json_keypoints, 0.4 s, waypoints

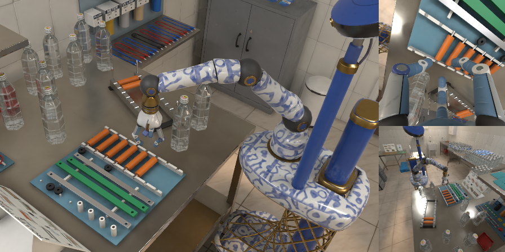R 464 405 177, 0 0 -100, 100 0 0, 45, tips 0 -30 146, 26 15 147, -26 15 147. Base. Camera -206 1242 1200, 39 -65 -66, -81 -58 9
{"arm": {"points": [463.8, 404.8, 296.5, 431.4, 405.0, 176.6, 495.9, 405.2, 176.5], "thumb": [0.0, -30.1, 146.5], "index": [26.1, 15.2, 146.7], "middle": [-26.4, 15.4, 146.5]}, "base": [0.0, 0.0, 0.000]}

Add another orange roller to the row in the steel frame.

{"arm": {"points": [479.9, 404.1, 183.6, 448.2, 404.9, 63.4, 512.7, 405.6, 63.7], "thumb": [0.0, -31.6, 146.5], "index": [26.8, 15.7, 146.5], "middle": [-26.6, 15.0, 146.3]}, "base": [0.0, 0.3, 0.000]}
